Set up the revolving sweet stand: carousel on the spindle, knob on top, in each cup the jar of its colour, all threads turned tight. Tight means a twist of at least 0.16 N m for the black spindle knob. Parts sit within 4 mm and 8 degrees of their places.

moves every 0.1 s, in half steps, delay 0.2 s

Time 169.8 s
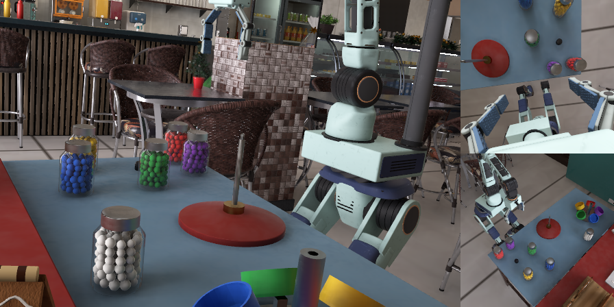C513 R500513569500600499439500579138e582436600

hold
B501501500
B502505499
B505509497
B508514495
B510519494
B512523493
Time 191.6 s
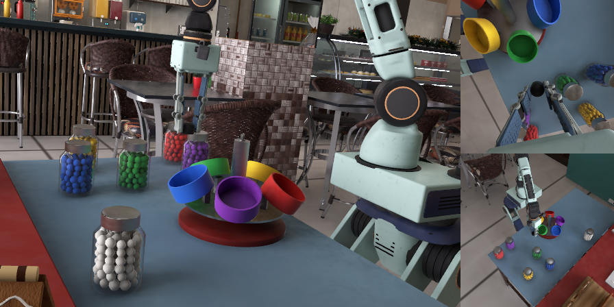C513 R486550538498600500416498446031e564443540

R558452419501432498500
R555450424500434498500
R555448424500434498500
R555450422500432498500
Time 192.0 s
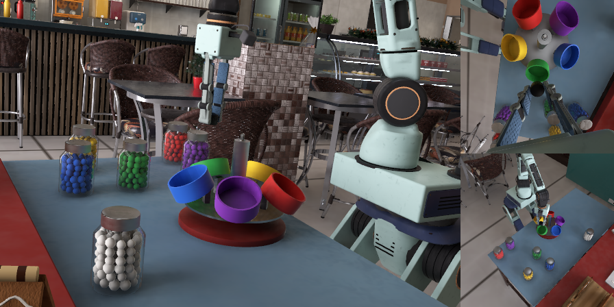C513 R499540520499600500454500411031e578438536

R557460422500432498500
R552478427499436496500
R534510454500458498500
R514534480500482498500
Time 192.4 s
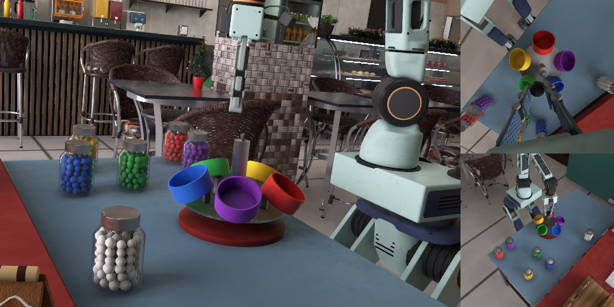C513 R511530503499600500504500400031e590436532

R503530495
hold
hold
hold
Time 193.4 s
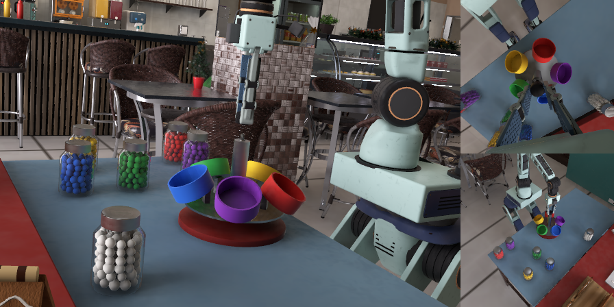C513 R514535499500600500518500402031e590436531

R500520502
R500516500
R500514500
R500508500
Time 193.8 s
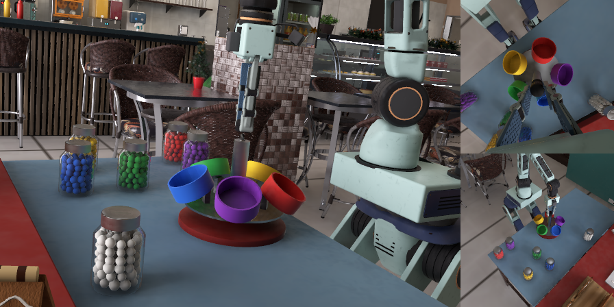C513 R514539499500600499518499402031e589436531

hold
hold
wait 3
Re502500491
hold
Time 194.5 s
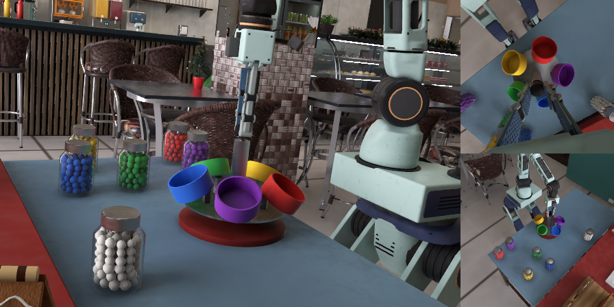C513 R514541499500600499518499402031e588436531

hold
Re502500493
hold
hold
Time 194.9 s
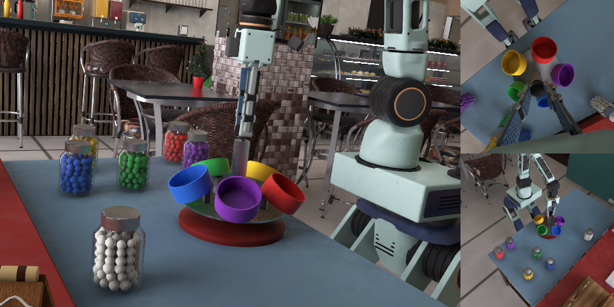C513 R514541499500600499518499402031e588436530

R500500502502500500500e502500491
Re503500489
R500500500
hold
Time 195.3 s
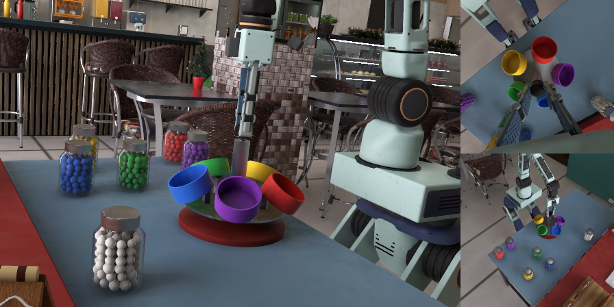C513 R514541499500600499517499402031e589436529

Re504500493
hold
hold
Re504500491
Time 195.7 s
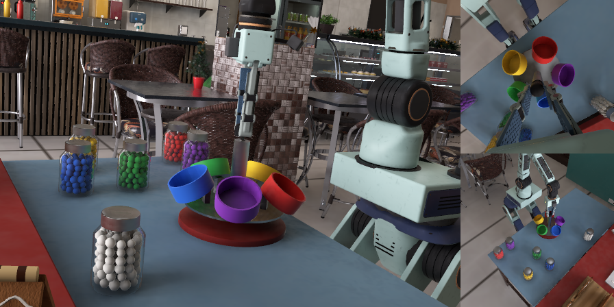C513 R514541499500600499518499402031e589436527

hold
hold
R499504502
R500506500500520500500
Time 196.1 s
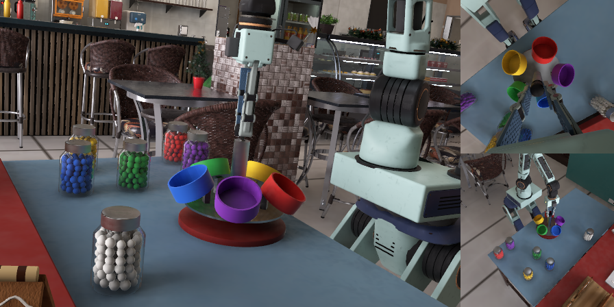C513 R514541499501600499518499402031e590436526

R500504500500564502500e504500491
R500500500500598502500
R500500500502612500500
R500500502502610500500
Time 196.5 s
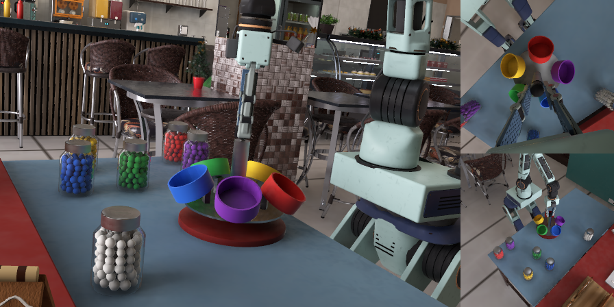C513 R514542499500600499496499400031e590436525

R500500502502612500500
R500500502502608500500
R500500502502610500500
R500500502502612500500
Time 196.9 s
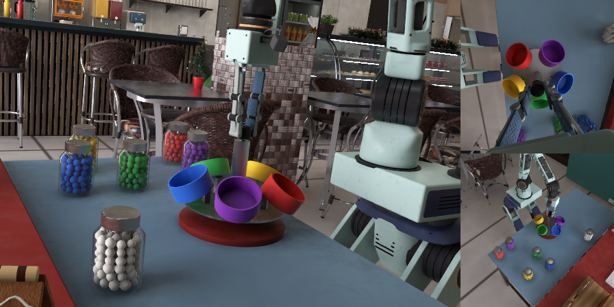C513 R514542498500600499423499436031e590436524

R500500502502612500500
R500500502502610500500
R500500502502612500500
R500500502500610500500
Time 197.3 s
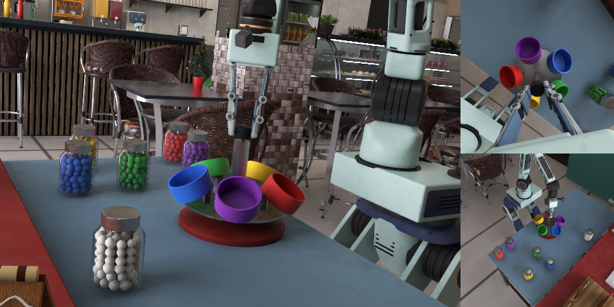C513 R514542498500600499400500503031e590436524

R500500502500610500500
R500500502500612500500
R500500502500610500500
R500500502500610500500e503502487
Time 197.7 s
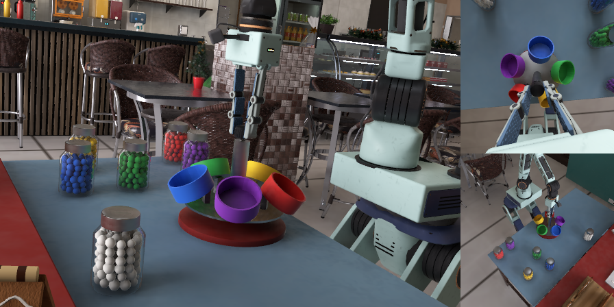C513 R514542498500600499445500583031e590436524

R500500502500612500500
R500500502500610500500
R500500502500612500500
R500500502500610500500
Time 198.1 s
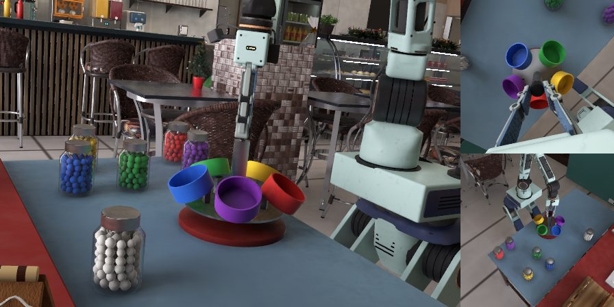C513 R514542499500600499514501599031e591436522

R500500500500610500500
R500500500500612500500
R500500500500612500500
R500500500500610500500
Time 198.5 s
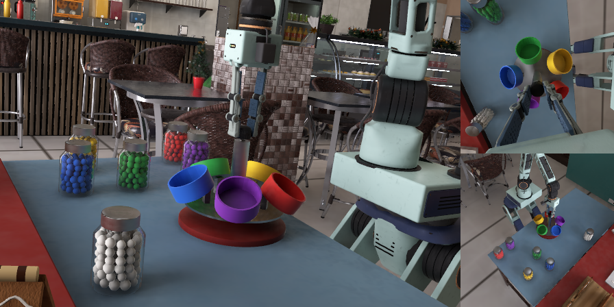C513 R514542499500600499588500547031e591436521

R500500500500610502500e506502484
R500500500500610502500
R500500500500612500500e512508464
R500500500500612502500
